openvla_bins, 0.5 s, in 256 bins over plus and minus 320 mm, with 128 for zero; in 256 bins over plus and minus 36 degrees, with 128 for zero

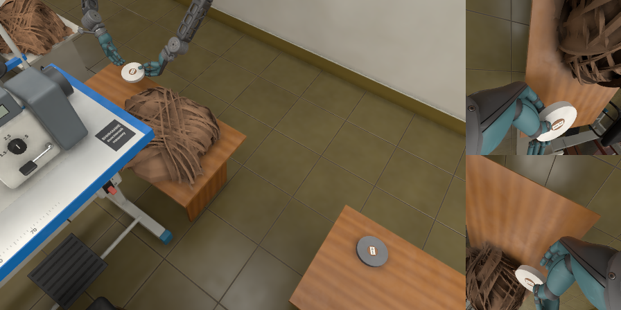R -560 -468 1569, 69 62 -37, -2 53 85, 40, tips 15 19 124, 21 74 125, 4 74 125, -12 75 122. L -441 -413 1563, -99 12 -5, -2 -53 -85, 10, tips 16 -34 124, 20 -60 125, 5 -59 125, -12 -57 122. Base. Camera 1611, 0 -54 -84

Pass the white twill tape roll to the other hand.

130 130 127 128 128 128 108 128 128 128 128 128 128 128 128 128 128 128 128 125 129 120 128 132 137 0 128 128 128 128 129 128 128 128 128 128 128 128 128 128 128
